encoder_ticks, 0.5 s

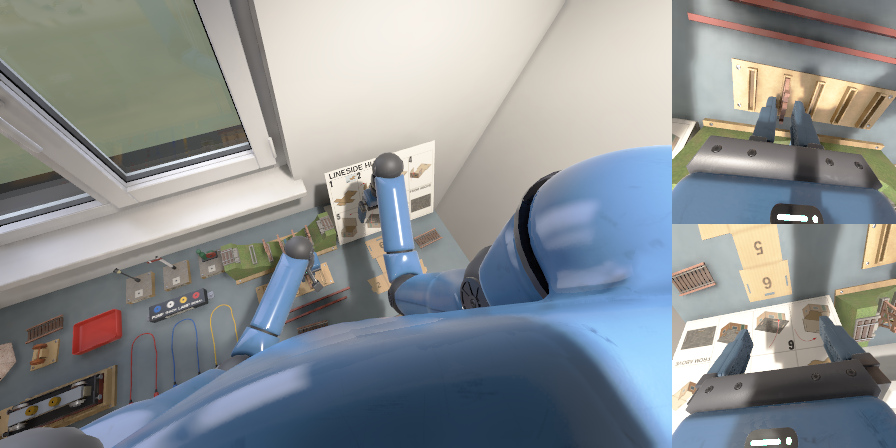R joints 14 8 106 0 -114 -14, 460 -309 193, 0 0 -100, 0 100 0, 94. L joints -39 6 84 0 -91 39, 384 -31 59, 0 0 -100, 0 100 0, 24. Torso joints 771. Base. Camera 92 -24 919, 45 -18 -87, -36 -93 0
2205,2138,3256,2048,750,1891,94,1604,2116,3008,2048,1018,2495,24,771,0,0,2048

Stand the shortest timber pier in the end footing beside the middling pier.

2205,2138,3255,2048,750,1891,94,1604,2119,2983,2048,1041,2495,18,771,0,0,2048
